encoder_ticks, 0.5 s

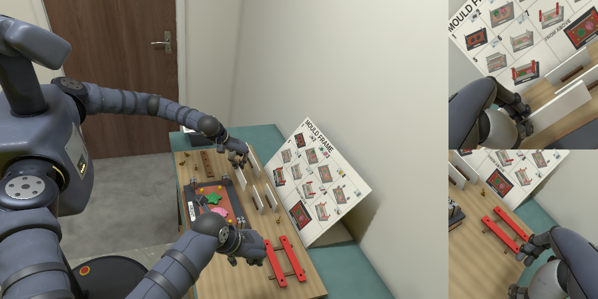R joints 74 74 -74 118 65 -61 37, 517 -305 184, 1 0 -100, 98 19 1, 33, tips 15 23 125, 24 71 126, 6 71 126, -10 41 66, -22 39 59. L joints 63 29 -66 96 32 -79 59, 627 101 129, 8 0 -100, -100 0 -8, 0, tips 15 -40 123, 23 -53 125, 6 -52 125, -10 -41 57, -22 -41 52. Torso joints 709. Base. Camera 328 -667 847, 23 75 -62, 97 -24 7
2886,2892,1206,3390,2785,1353,2472,33,15,23,125,24,71,126,6,71,126,-10,41,66,-22,39,59,2762,2382,1292,3141,2411,1148,2723,0,15,-40,123,23,-53,125,6,-52,125,-10,-41,57,-22,-41,52,709,0,0,2048

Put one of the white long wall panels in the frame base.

2887,2892,1206,3390,2785,1351,2473,33,15,23,125,23,72,126,6,71,125,-10,41,65,-21,39,59,2779,2241,1263,3170,2363,1012,2819,0,21,-76,102,18,-32,114,5,-34,113,-10,-42,56,-22,-42,51,709,0,0,2048
